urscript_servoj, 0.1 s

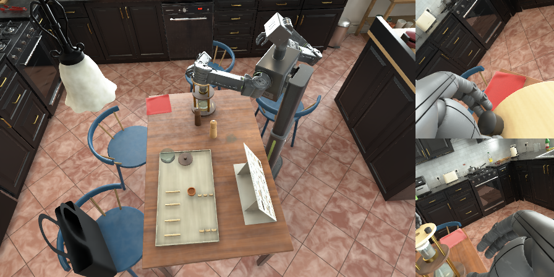R joints -49 43 67 130 120 -67 22, 301 -342 448, 8 86 -50, 100 -9 0, 27, tips 13 20 105, 18 59 106, 3 59 106, -11 60 102, -23 61 92. L joints 106 31 -118 101 62 -67 97, 579 124 344, -2 -1 -100, -96 -29 2, 31, tips 13 -18 104, 19 -62 105, 5 -61 105, -8 -34 55, -18 -32 49. Torso joints 862. Base. Camera -268 1220 1516, 32 -49 -81, -84 -55 0
servoj([-0.8526, 0.7488, 1.1733, 2.2663, 2.0948, -1.1714, 0.3841]) # right
rq_move(169) # right
set_thumb([0.013, 0.020, 0.105]) # right
set_index([0.018, 0.059, 0.106]) # right
set_middle([0.003, 0.059, 0.106]) # right
set_ring([-0.011, 0.060, 0.102]) # right
set_little([-0.023, 0.061, 0.092]) # right
servoj([1.8511, 0.5330, -2.0659, 1.7575, 1.0743, -1.1755, 1.6881]) # left
rq_move(156) # left
set_thumb([0.013, -0.018, 0.104]) # left
set_index([0.019, -0.062, 0.105]) # left
set_middle([0.005, -0.061, 0.105]) # left
set_ring([-0.008, -0.034, 0.055]) # left
set_little([-0.018, -0.032, 0.049]) # left
set_torso([0.862])
set_base([0.000, 0.000, 0.0000])

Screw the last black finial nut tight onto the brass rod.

servoj([-0.8532, 0.7493, 1.1786, 2.2701, 2.0963, -1.1721, 0.3891]) # right
set_ring([-0.011, 0.059, 0.102]) # right
servoj([1.8971, 0.4223, -2.1282, 1.6960, 1.1749, -1.2997, 1.9297]) # left
rq_move(158) # left
set_thumb([0.012, -0.017, 0.105]) # left
set_index([0.019, -0.061, 0.105]) # left
set_little([-0.017, -0.032, 0.050]) # left
set_torso([0.861])
